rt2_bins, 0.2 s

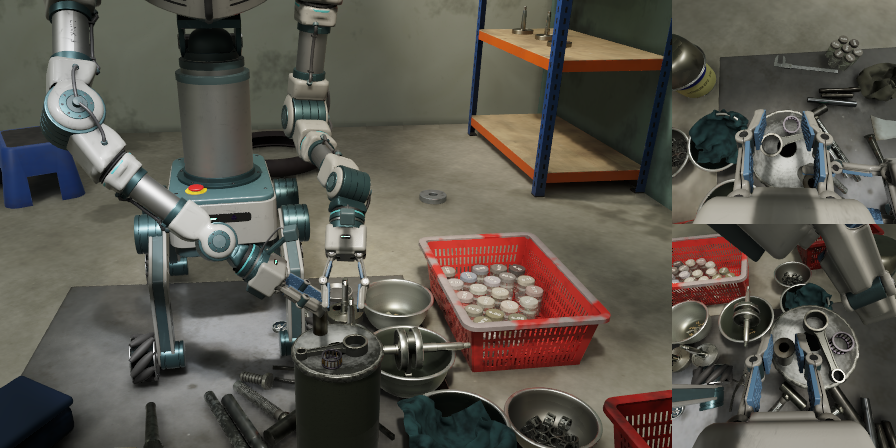R 451 162 298, 15 81 -57, 98 -18 0, 28. L 540 191 348, 70 -19 -69, -25 -97 1, 46. Camera 1444 0 906, -90 18 -41, 19 98 0

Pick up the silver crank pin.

0 128 127 131 128 128 128 254 128 128 128 128 128 128 133
